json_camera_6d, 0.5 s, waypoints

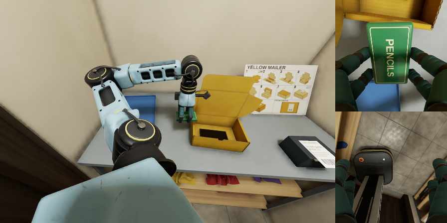R 412 336 112, 0 76 65, 37 60 -71, 112, tips 18 -66 131, 19 66 131, -19 66 131, -19 -66 131. L 77 19 520, -1 75 66, -4 66 -75, 48, tips 19 31 130, 19 -34 131, -19 -33 131, -19 32 131. Base. Head 68 41. Camera 1309, 0 -76 -65
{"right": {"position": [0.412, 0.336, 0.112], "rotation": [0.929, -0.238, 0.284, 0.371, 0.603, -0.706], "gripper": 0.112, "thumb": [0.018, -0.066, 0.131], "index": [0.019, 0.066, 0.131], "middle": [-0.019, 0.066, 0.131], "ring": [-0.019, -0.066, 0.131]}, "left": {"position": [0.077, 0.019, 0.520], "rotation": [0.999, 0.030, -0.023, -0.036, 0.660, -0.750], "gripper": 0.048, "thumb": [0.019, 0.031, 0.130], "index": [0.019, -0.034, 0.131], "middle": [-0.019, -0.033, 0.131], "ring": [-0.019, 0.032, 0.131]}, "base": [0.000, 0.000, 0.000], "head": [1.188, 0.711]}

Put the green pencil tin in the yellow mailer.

{"right": {"position": [0.412, 0.336, 0.112], "rotation": [0.929, -0.238, 0.284, 0.370, 0.605, -0.705], "gripper": 0.112, "thumb": [0.018, -0.066, 0.131], "index": [0.019, 0.066, 0.131], "middle": [-0.019, 0.066, 0.131], "ring": [-0.019, -0.067, 0.131]}, "left": {"position": [0.223, 0.044, 0.523], "rotation": [0.988, 0.101, -0.117, -0.154, 0.644, -0.749], "gripper": 0.034, "thumb": [0.019, 0.008, 0.124], "index": [0.019, 0.003, 0.118], "middle": [-0.019, 0.004, 0.118], "ring": [-0.019, -0.003, 0.118]}, "base": [0.000, 0.000, 0.000], "head": [1.187, 0.711]}
